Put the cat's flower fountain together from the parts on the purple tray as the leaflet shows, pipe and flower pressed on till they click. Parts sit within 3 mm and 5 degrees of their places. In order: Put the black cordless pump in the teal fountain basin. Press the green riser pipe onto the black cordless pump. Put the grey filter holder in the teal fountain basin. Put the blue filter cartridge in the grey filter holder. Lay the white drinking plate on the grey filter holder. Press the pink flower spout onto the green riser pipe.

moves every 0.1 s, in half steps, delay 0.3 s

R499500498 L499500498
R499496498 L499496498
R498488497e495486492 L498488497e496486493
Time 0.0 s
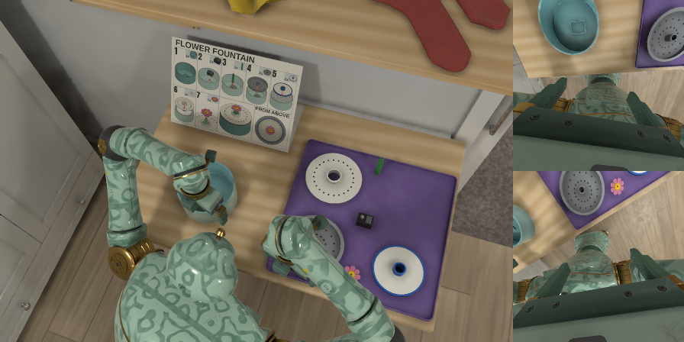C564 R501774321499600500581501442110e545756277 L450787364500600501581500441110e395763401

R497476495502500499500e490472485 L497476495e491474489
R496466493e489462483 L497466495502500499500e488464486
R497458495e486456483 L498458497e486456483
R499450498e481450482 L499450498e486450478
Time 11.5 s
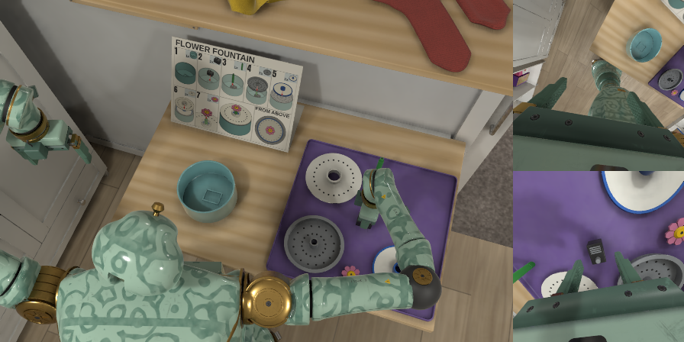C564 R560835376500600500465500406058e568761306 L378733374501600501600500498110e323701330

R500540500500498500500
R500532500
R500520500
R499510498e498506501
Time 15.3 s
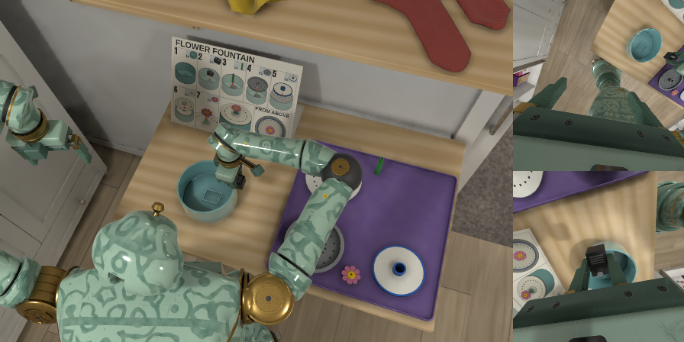C564 R461810396500600499466499406031e525748371 L378733373500600501600500498110e324701330

R482594504
R494576501
R500552500
R502526499
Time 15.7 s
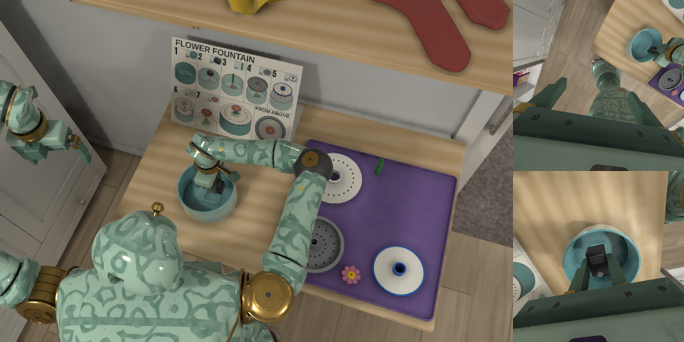C564 R449825399500600499466499406031e516756375 L378733373500600501600500498110e324701330

R503508501
hold
R502500499
hold
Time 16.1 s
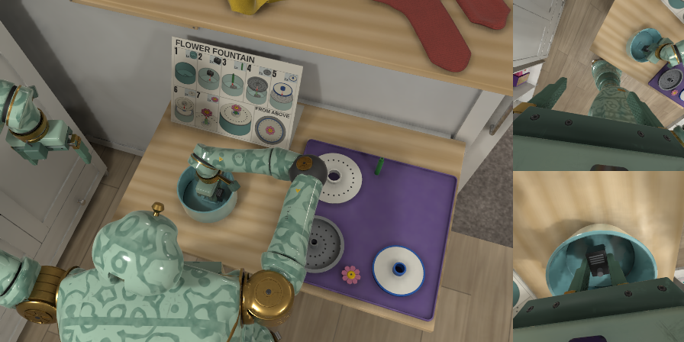C564 R449837399500600500466500406031e515763376 L378733373500600501600500498110e324701330

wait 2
R487504504
R476510509500498500500
R475516508
R483522506
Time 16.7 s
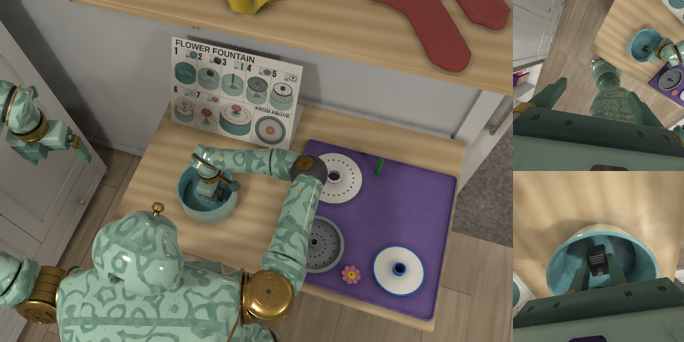C564 R449837399500600500466500406031e514764376 L378733373501600501600500498110e324701330

R491520504
R497516499
R499516498
R500514500
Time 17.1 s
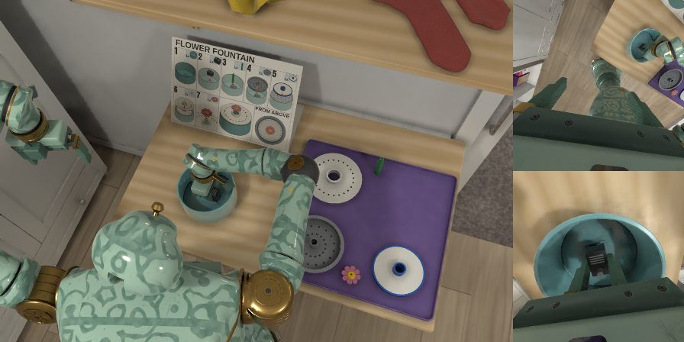C564 R444842401500600500467500406031e509767377 L378733373501600501600499498110e324701330

R499508498
hold
hold
R501502497500500500519
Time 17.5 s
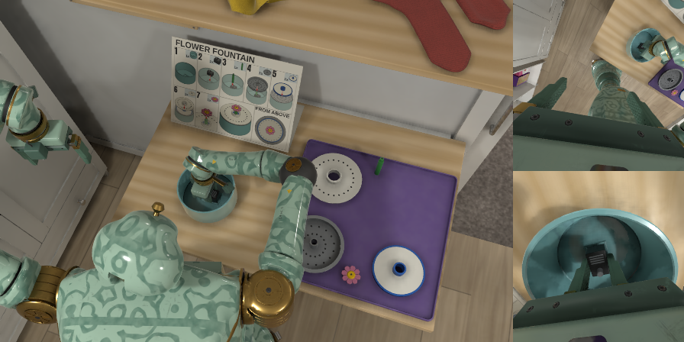C564 R444845401500600500467500406031e509768377 L378733373501600501600500498110e324701330

hold
hold
R500498500
hold
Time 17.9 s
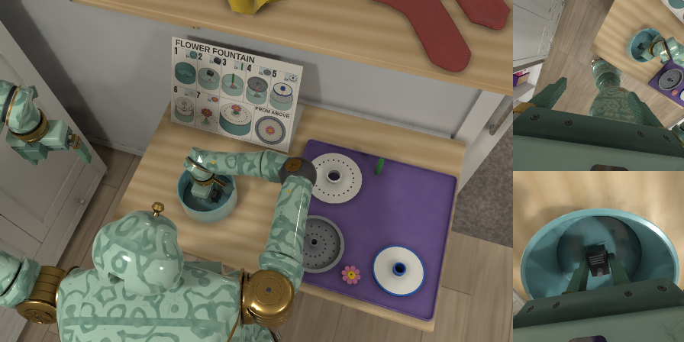C564 R444845401500600500467500406049e508768377 L378733373501600501600500498110e324701330

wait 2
R500478500
R503454501
R512434501
R526426503
R554432507
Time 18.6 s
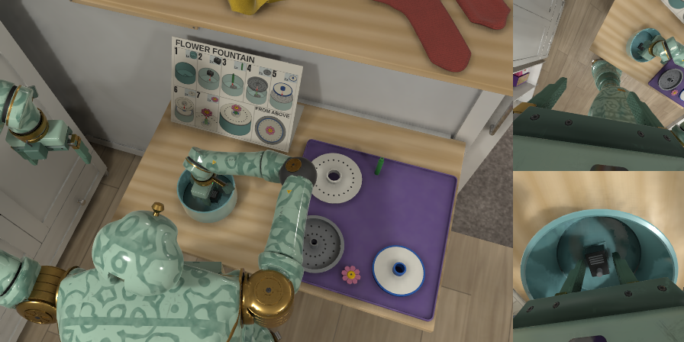C564 R444843401500600500467500406050e509768377 L378733373501600501600499498110e324701330

R580442510
R596456511
R602468513
R604476514
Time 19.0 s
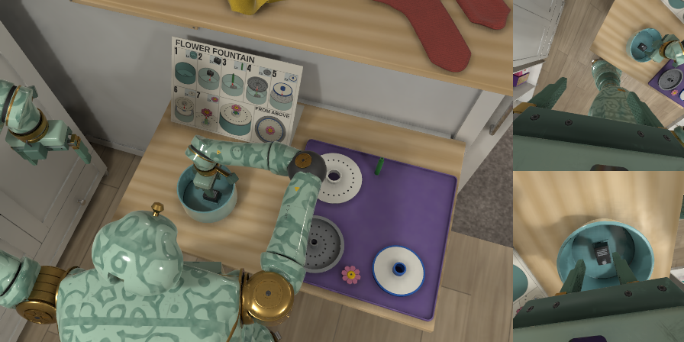C564 R450829402500600500467500406050e516758376 L378733373501600501600499498110e324701330

R606480513499500498497
R607486515499502498497
R607488515
R606490513
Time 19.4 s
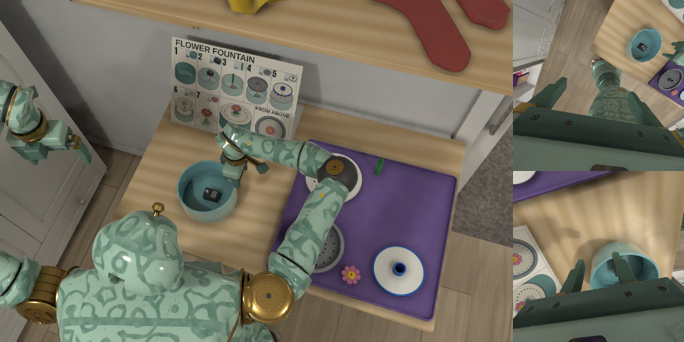C564 R474821405499600500467500406049e536752365 L378733373501600501600499498110e323701330

R604490514
R606494513
R606494513499500498497
R606496513
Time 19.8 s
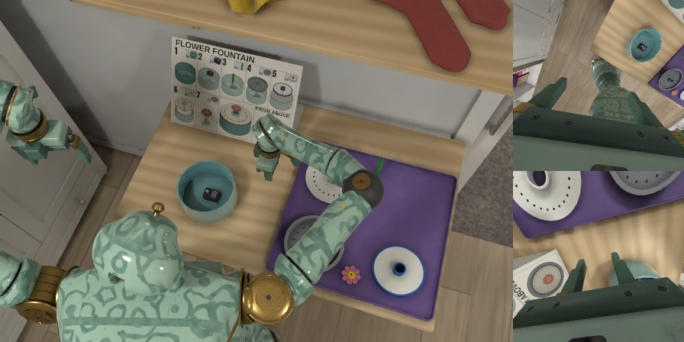C564 R495818408500600500466500406047e545751357 L378733373501600501600499498110e323701330

R607496515
R605498516
R605498516
R606500513
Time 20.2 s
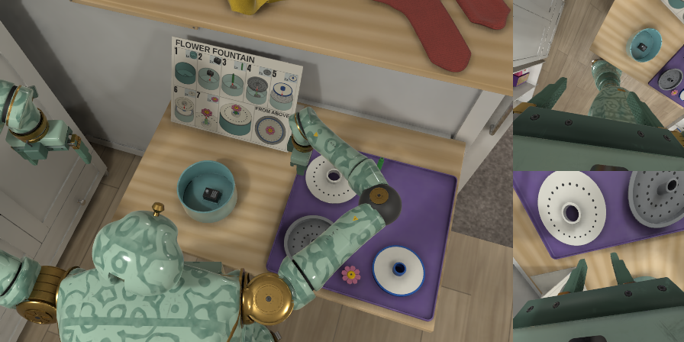C564 R521817411500600499466499406044e554751347 L378733373501600501600499498110e323701330

R606502513502502499497
R607504515
R605506516
R602508513
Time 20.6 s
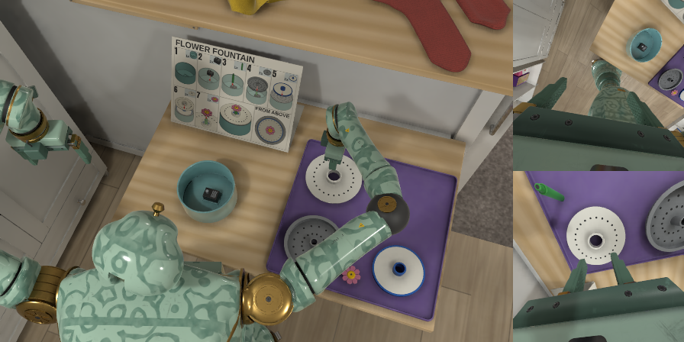C564 R541817414499600500466499406044e556752344 L378733373501600501600499498110e323701330

R595512512
R571516510
R544518508
R520510504
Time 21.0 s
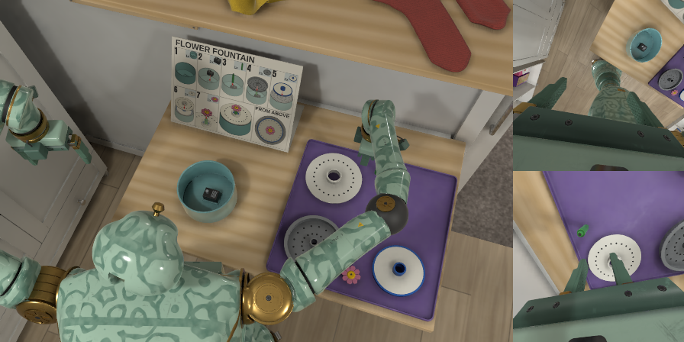C564 R566819417499600500465500406041e554754347 L378733373501600501600499498110e323701330

R504502503
R500500500499500498500
R500500500
hold
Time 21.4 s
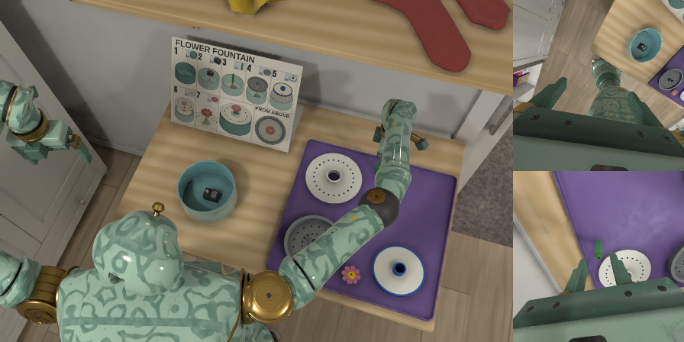C564 R575822418499600500466500406041e552757350 L378733374500600501600500498110e324701330

hold
hold
R496516500
R494536501
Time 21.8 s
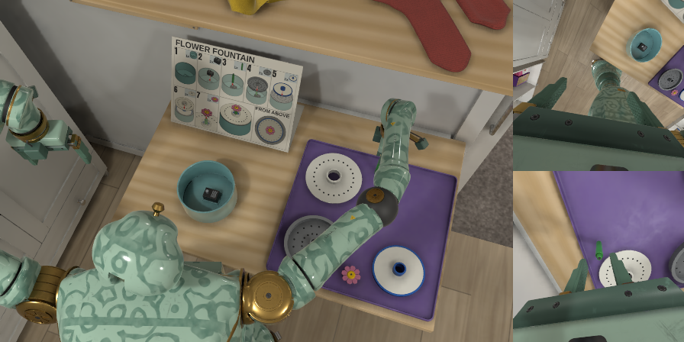C564 R575822418500600500465500406041e551757350 L378733373500600501600500498110e324701330

R496550500
R500552500
R500542500
R499528498
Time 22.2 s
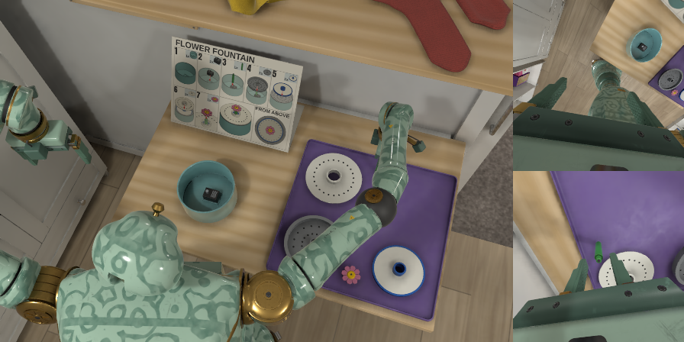C564 R574829418500600500466500406041e551760351 L378733373501600501600500498110e324701330

R499514498
R500504500502500499460
R502502499
R501502497500500500500
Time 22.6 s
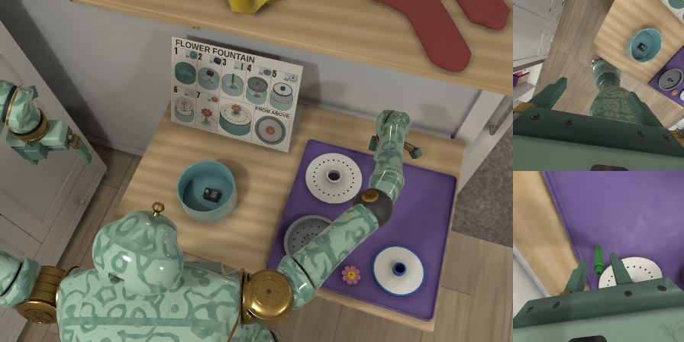C564 R574835418500600500466500406041e550763352 L378733373501600501600500498110e324701330

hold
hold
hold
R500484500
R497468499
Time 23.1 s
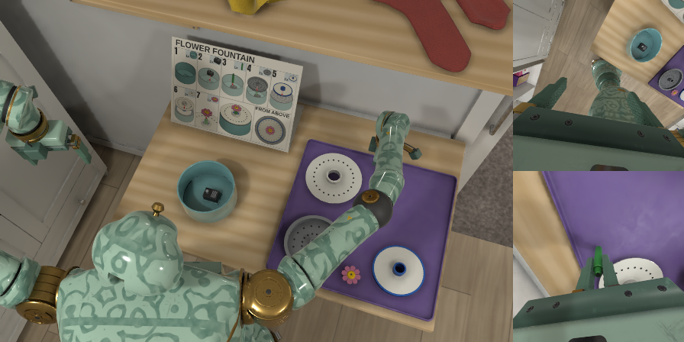C564 R574836418500600500465500406015e550764352 L378733373501600501600499498110e324701330

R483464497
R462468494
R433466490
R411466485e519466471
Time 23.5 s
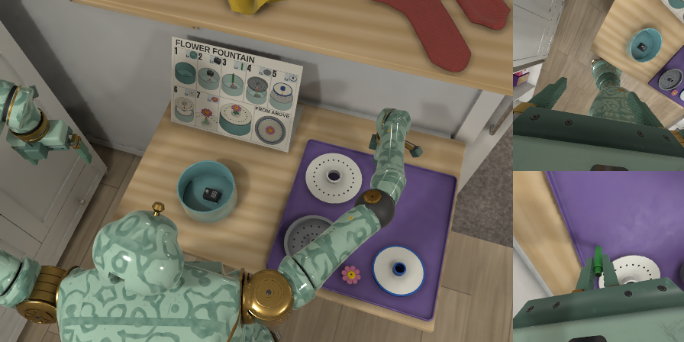C564 R573832418500600500465500406015e551762351 L378733374500600501600500498110e324701330

R399466484
R395468484
R393470485
R393472485
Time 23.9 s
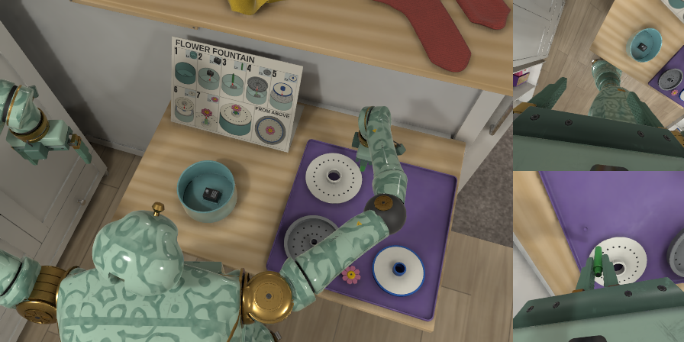C564 R555824416501600500466501406015e555754345 L378733373500600501600500498110e323701330

R393474485
R391474486
R390474484
R393476485
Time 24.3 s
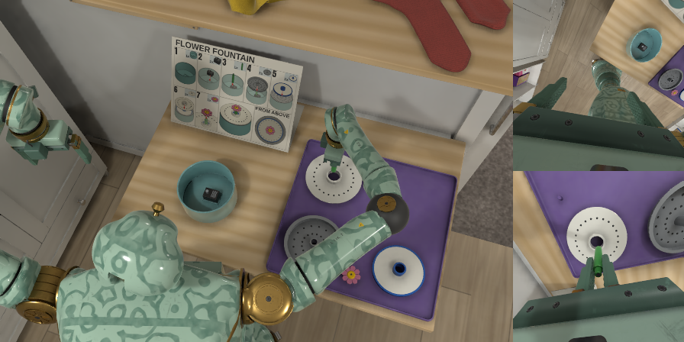C564 R535819413501600500466501406015e555752344 L378733373500600501600500498110e323701330

R393480485501500502500
R391480486
R390482484
R390482484
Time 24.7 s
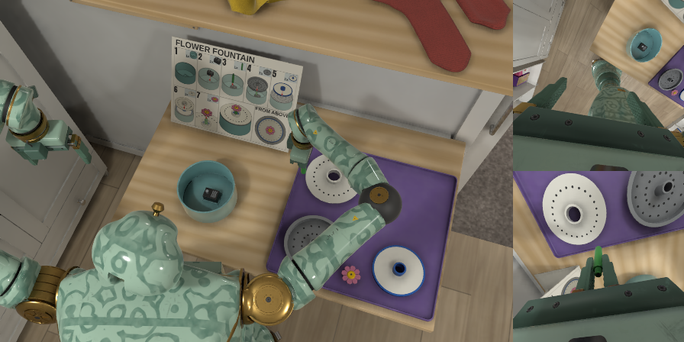C564 R512813410501600500466500406015e551749349 L378733373500600501600500498110e323701330

R392486483e448488545
R392488483e440488547
R390492484e438492546
R391496486
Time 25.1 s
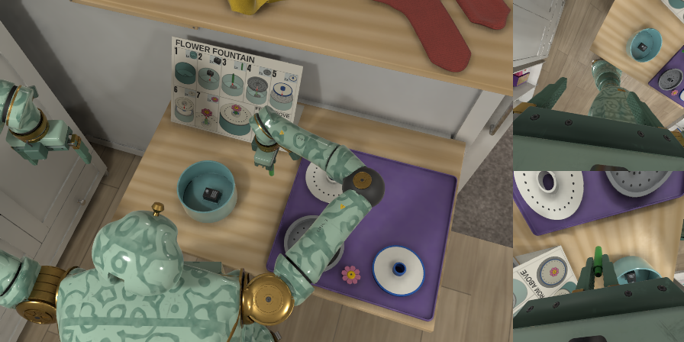C564 R488810407501600500465500406015e543747358 L378733373500600501600500498110e324701330

R393504485
R395512484
R404530486
R419546488
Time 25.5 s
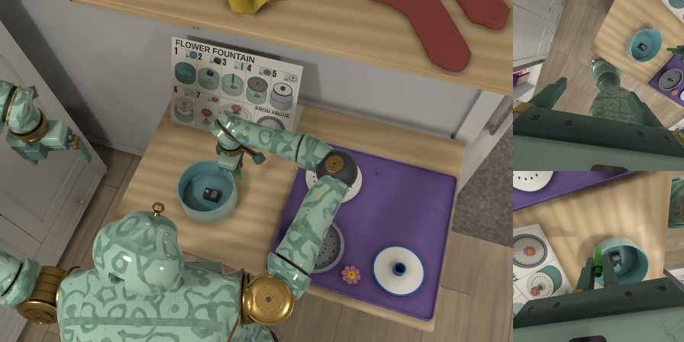C564 R462809403501600500466500406015e525745370 L378733373500600501600500498110e324701330

R448550494
R476542496
R495524498
R502508499
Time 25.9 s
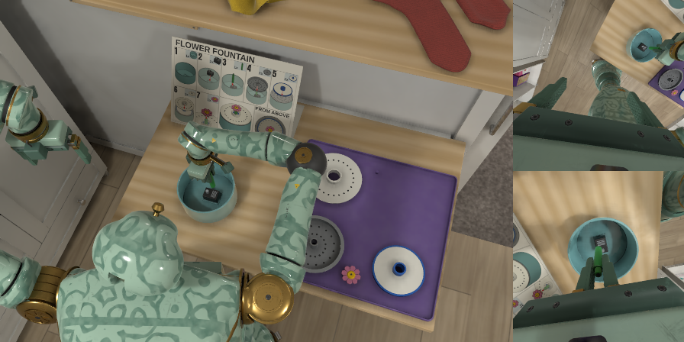C564 R445817401501600500466500406015e511750377 L378733373500600501600500498110e324701330

hold
hold
hold
hold
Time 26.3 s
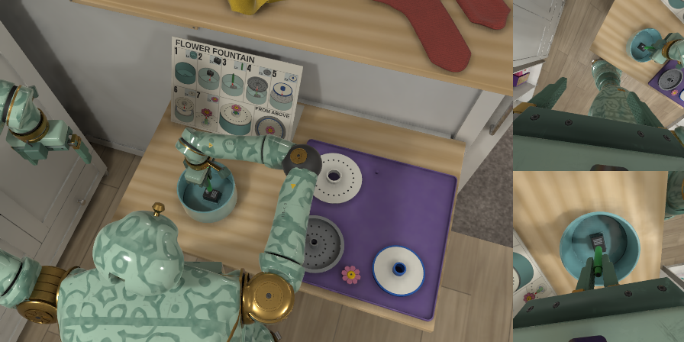C564 R444820401500600500466500406015e511753377 L378733373500600501600500498110e324701330

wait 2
R489504501
R479510503
R484514503
R494514501
R499516498
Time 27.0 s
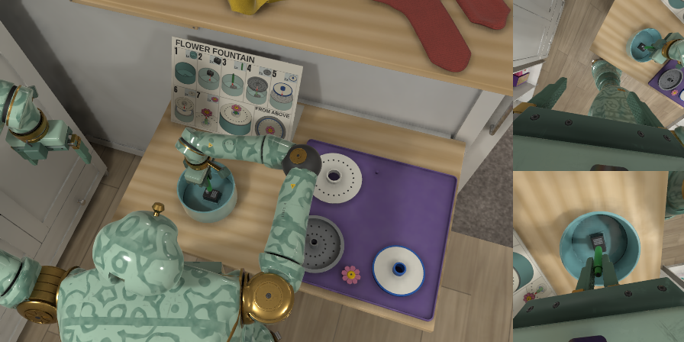C564 R443821401500600500465500406015e510753377 L378733373500600501600500498110e324701330

R499516498
R500516500
R500516500
hold
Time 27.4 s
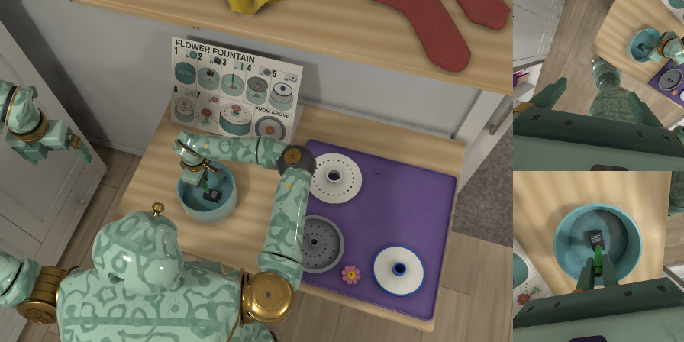C564 R441824402500600500465500406015e508755378 L378733373500600501600500498110e324701330

R499502498
hold
hold
R500506500
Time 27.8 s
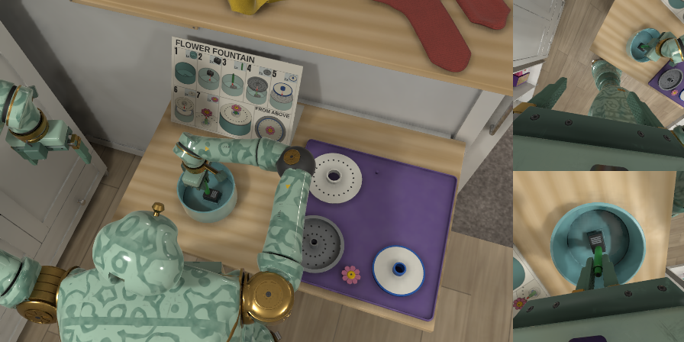C564 R441827402501600500466500406015e507757378 L378733373501600501600500498110e324701330

R500512500
R499516498
R499518498
R500518500
R500516500
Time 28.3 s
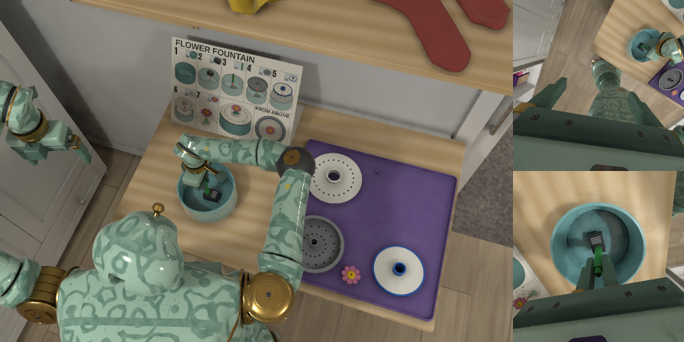C564 R441827402501600500465500406015e507757378 L378733373501600501600500498110e324701330

R500510500
R500502500
R500494500
R499490498
R499490498501500502500
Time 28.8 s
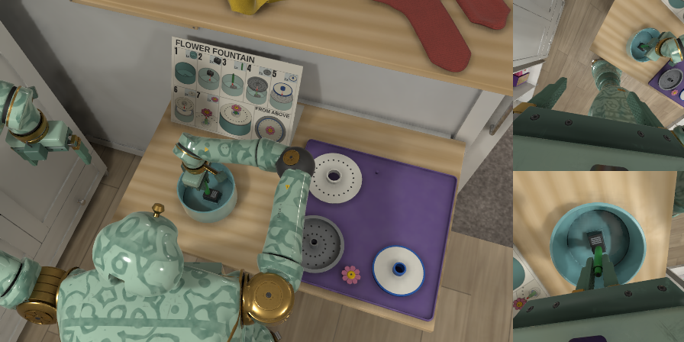C564 R441827402501600500466500406015e507757378 L378733373501600501600499498110e324701330

hold
hold
hold
R498504501
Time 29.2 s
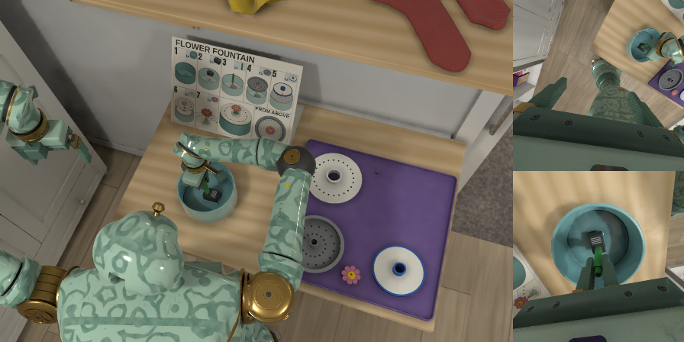C564 R441826402500600500465500406015e507756378 L378733373501600501600500498110e324701330

R497508499
hold
R500502500501500502519
hold
R499500498
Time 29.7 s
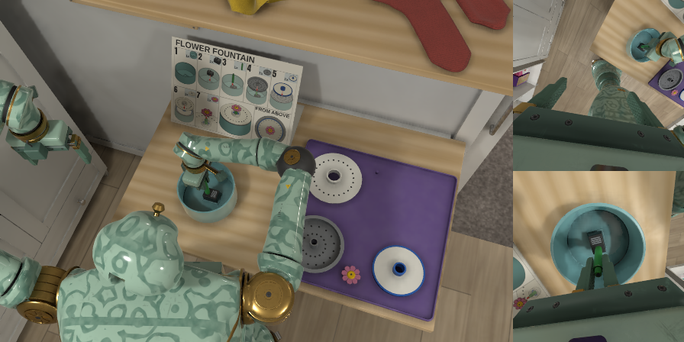C564 R441827402501600500465500406015e507757378 L378733373500600501600500498110e324701330

hold
hold
hold
hold
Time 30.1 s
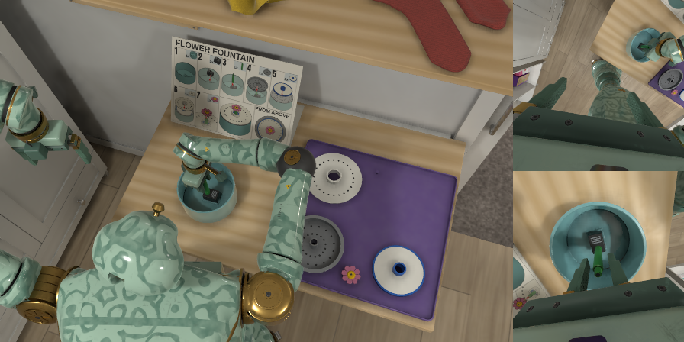C564 R441827402500600500465500406034e507757378 L378733373501600501600499498110e324701330

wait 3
R500476500
R500454500
R500444500
R505448497
R522464490
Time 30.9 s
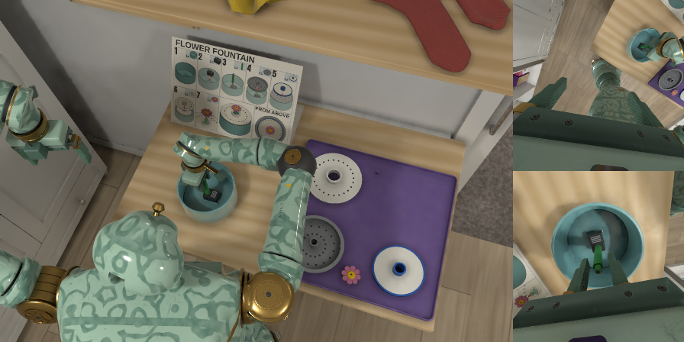C564 R441823402500600500465500406034e508754378 L378733374501600501600499498110e324701330

R542484477
R569500464
R587510456499500498503
R596516449
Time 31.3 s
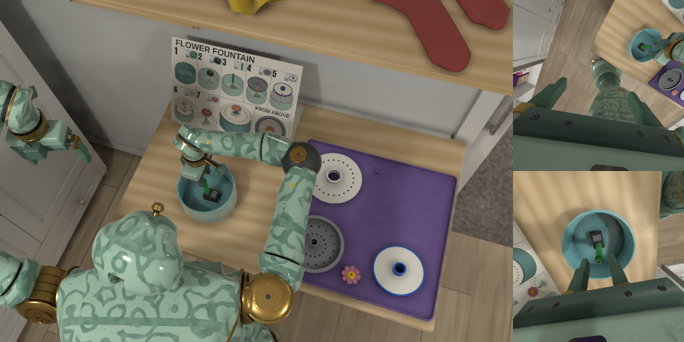C564 R445815399500600501466500406034e513749376 L378733374501600501600499498110e324701330

R596518447497500499504
R597520449
R597522449500500500504
R597524449
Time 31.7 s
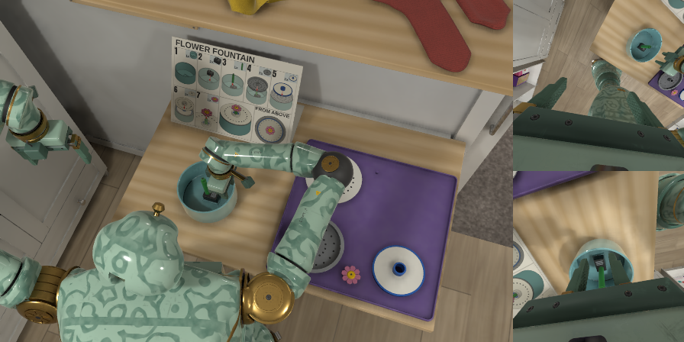C564 R462817390500600501466501406041e527749370 L378733373501600501600499498110e324701330

R599526448497500499504
R597526449
R596528449
R596530449
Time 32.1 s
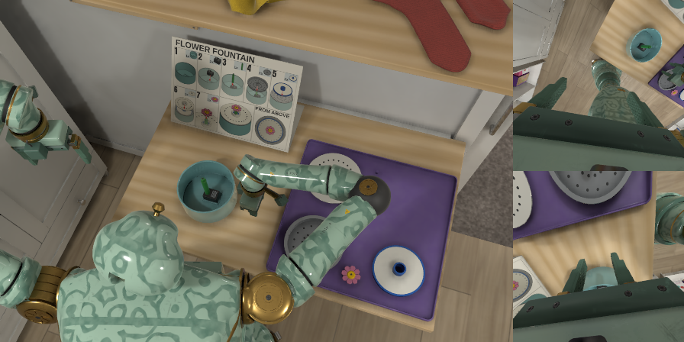C564 R486823378499600501466500406049e551753350 L378733373501600501600499498110e324701330

R596532450
R592534451
R583536456499500498503
R561534466
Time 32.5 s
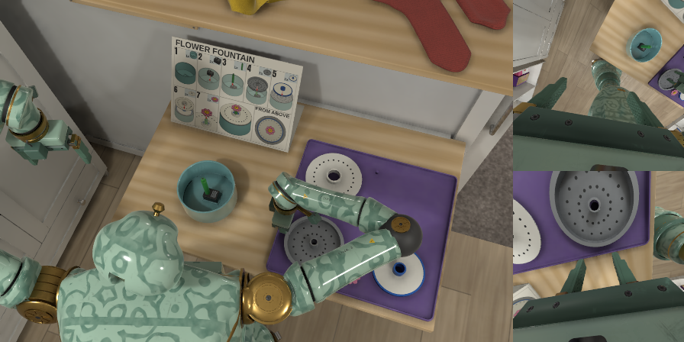C564 R504829369499600500466500406049e562756333 L378733373501600501600499498110e324701330

R539530479
R518518491
hold
R502500499
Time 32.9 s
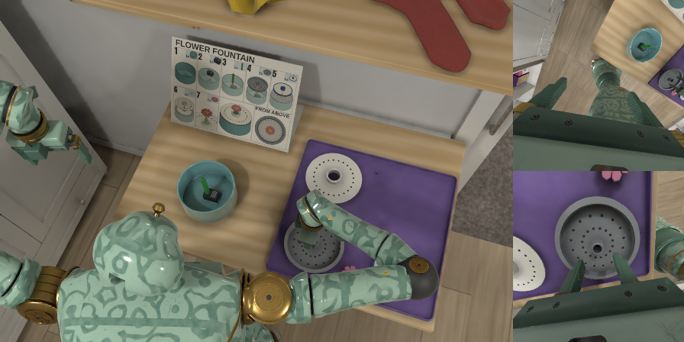C564 R520837360500600500466500406052e568762310 L378733373501600501600499498110e324701330

hold
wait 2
R502520499
R503540496
R503544496
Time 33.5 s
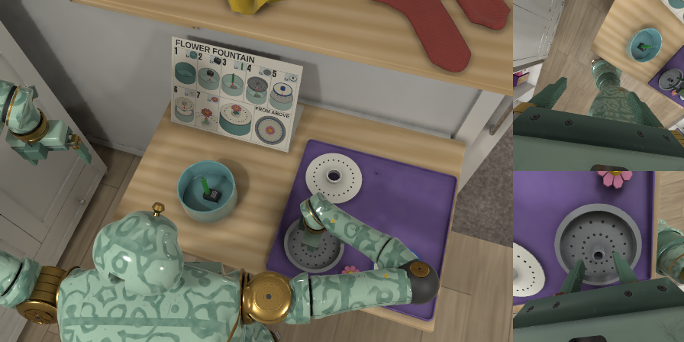C564 R521838360500600500465500406052e568762309 L378733373500600501600500498110e324701330

R500534500
R500518500e498498510
R499506498500500500460e500494504
R499502498501500502460
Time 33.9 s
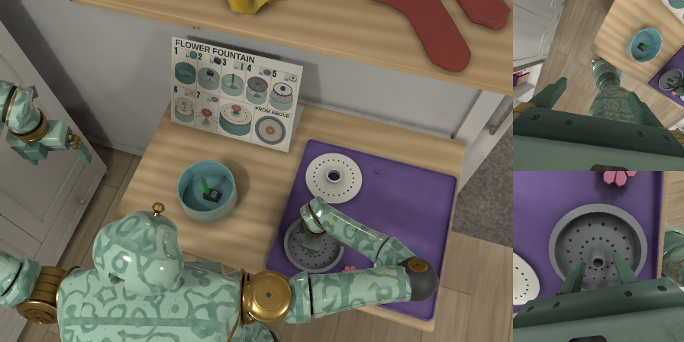C564 R521845360500600499465500406052e568763312 L378733373500600501600500498110e324701330

R500502500500500500460
R500502500500500500490
R500502500500500500490
R500502500500500500490
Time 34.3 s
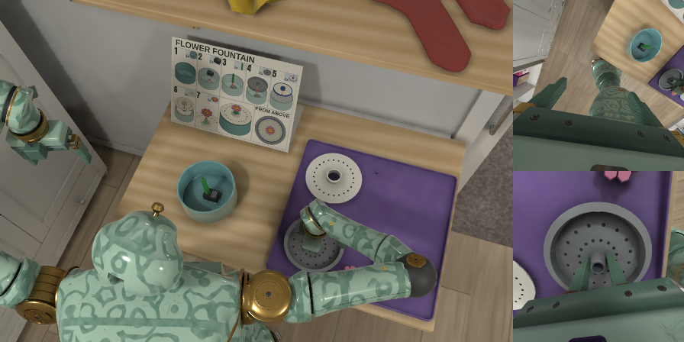C564 R521847360500600500465500406024e567763313 L378733373501600501600499498110e323701330

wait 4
R500480500
R495458503
R475438512
R454428524
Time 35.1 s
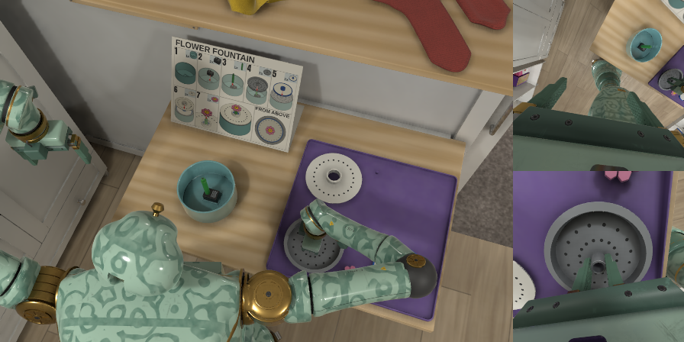C564 R521847360500600500466500406024e567763313 L378733373501600501600499498110e323701330

R436430533
R425438538
R420444541
R418448542
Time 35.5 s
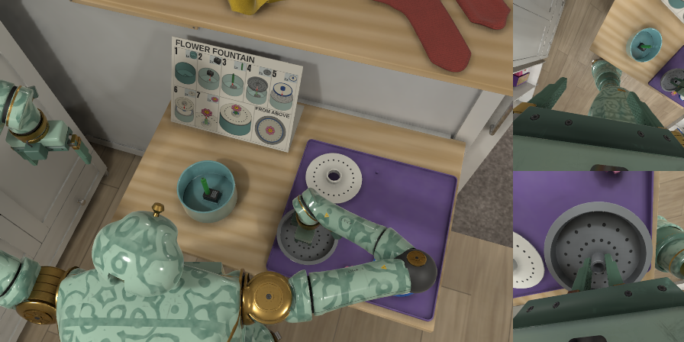C564 R512831364500600500465500406024e566759319 L378733373500600501600500498110e323701330

R418452542
R416456543e441466590
R415460545e437468586
R413460546 Le499500498
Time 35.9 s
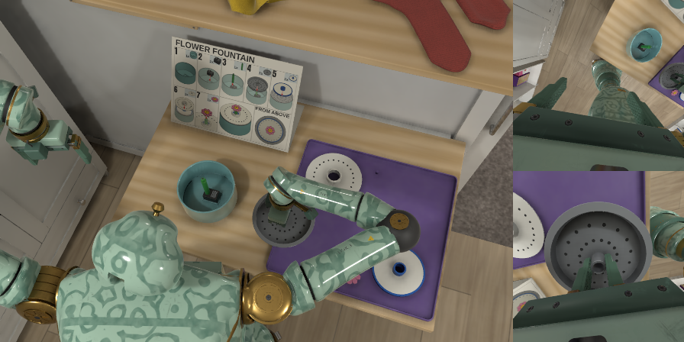C564 R495820373500600500466500406024e558754340 L378733373500600501600500498110e323701330

R413462544
R413464544503500501500
R411470545
R410472548
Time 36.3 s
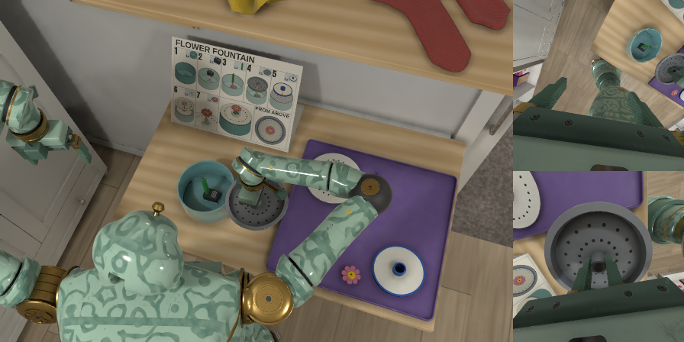C564 R476811383500600499466499406024e543747358 L378733374500600501600500498110e323700330

R410478548
R410486548
R417502544
R428518539
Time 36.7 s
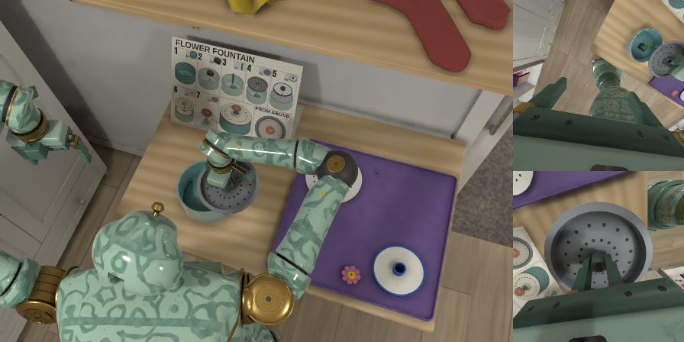C564 R459806392500600499466500406024e529744368 L378733374500600501600500498110e323701330

R455530526
R481534511
R495522504
hold
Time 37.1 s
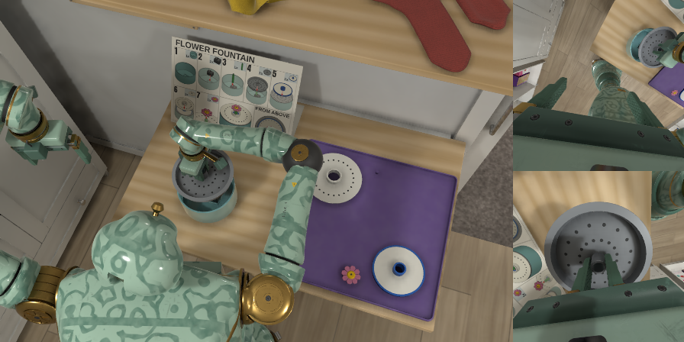C564 R441808401500600499466499406024e509745376 L378733374500600501600500498110e323701330

hold
hold
R504514498
R504528498
